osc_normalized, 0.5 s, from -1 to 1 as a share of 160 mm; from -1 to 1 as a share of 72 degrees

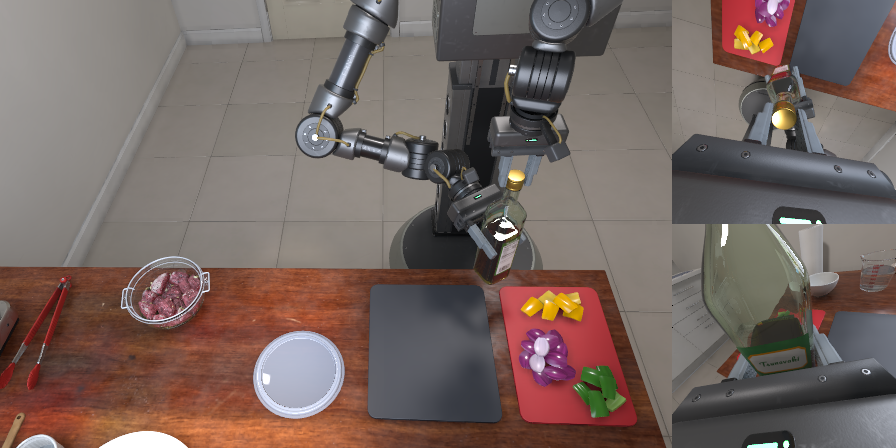R 503 -54 157, 83 50 -25, 52 -86 -1, 61. L 488 -63 326, 0 0 -100, 3 -100 0, 31. Camera 1135 -288 963, -65 -10 -76, -6 100 -8

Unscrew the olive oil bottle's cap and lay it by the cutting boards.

[0.001, 0.004, -0.002, -0.004, 0.003, -0.003, 0.07, 0.003, -0.006, -0.003, 0.000, -0.001, 0.799, 0.54]
